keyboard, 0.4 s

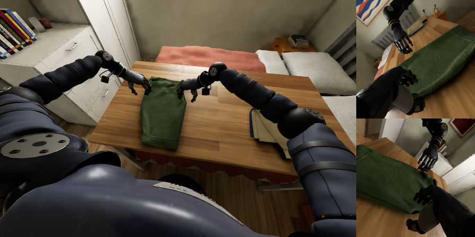R 46 490 443, -5 100 2, -94 -6 35, 52, tips 15 13 124, 21 80 125, 4 80 125, -13 80 121, -27 83 109. L -206 488 485, 6 100 0, -100 6 -1, 51, tips 15 -13 124, 21 -78 125, 4 -80 125, -12 -81 122, -28 -85 110. Base. Head 20 57. Camera 556, 0 84 54, 100 0 0

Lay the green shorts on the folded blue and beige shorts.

R> a8 f22 w4 L> d8 f21 w1 thumb 0 4 0 index 0 -2 0 middle -1 0 0 little 1 2 0
